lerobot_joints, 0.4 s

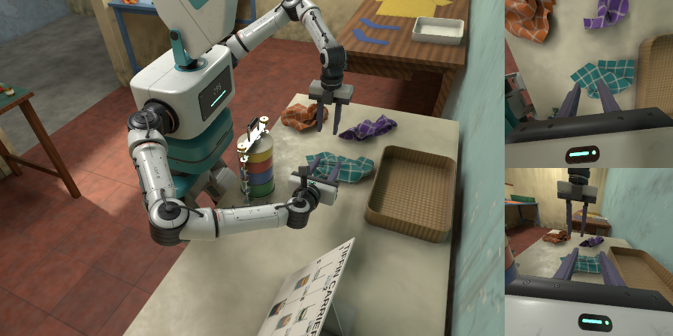R joints 77 50 -91 88 -11 46 -96, 517 -41 156, 6 98 -18, 100 -6 0, 51. L joints 126 29 -123 97 120 -75 143, 470 152 142, 1 0 -100, 100 -2 1, 42. Torso joints 285. Base. Camera 661 -837 855, -33 67 -66, 92 39 -6
{"right_j1.pos": 77.5, "right_j2.pos": 49.6, "right_j3.pos": -91.2, "right_j4.pos": 88.0, "right_j5.pos": -11.5, "right_j6.pos": 46.3, "right_j7.pos": -95.5, "right_grip.pos": 40, "left_j1.pos": 126.5, "left_j2.pos": 29.2, "left_j3.pos": -122.9, "left_j4.pos": 96.5, "left_j5.pos": 119.9, "left_j6.pos": -75.1, "left_j7.pos": 142.9, "left_grip.pos": 33, "t1.pos": 285.3, "forward.pos": 0.0, "left.pos": 0.0, "turn_left.pos": 0.0}

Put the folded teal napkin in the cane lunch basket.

{"right_j1.pos": 77.6, "right_j2.pos": 49.7, "right_j3.pos": -91.2, "right_j4.pos": 88.0, "right_j5.pos": -11.5, "right_j6.pos": 46.2, "right_j7.pos": -95.4, "right_grip.pos": 40, "left_j1.pos": 127.7, "left_j2.pos": 33.0, "left_j3.pos": -124.4, "left_j4.pos": 108.0, "left_j5.pos": 117.2, "left_j6.pos": -71.1, "left_j7.pos": 148.9, "left_grip.pos": 31, "t1.pos": 284.7, "forward.pos": 0.0, "left.pos": 0.0, "turn_left.pos": 0.0}
